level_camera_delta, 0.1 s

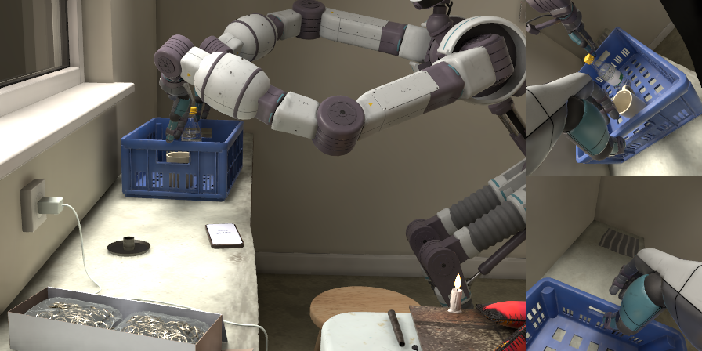R -205 346 2245, -24 97 3, 9 -1 100, 35, tips 22 30 153, 30 86 154, 6 86 154. L -240 342 1858, -24 97 2, -9 0 -100, 35, tips 22 -31 153, 30 -86 154, 6 -86 154. Camera 1181, 1 24 97, 100 -2 0

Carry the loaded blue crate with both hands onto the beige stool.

R501537500500500500492t500504500i500496500m500495500 L501538501500500500494t500496500i500504500m500504500
